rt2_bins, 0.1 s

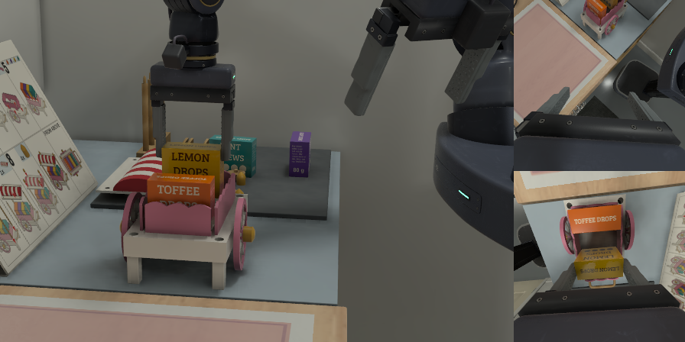R 554 1 156, 0 0 -100, 98 -19 0, 82. L 356 405 314, 22 -41 -88, -88 -47 0, 110. Base. Camera 546 1111 444, -7 -96 -28, -100 7 2

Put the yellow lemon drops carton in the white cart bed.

0 128 128 123 128 128 128 88 128 128 128 128 128 128 0 128 128 128
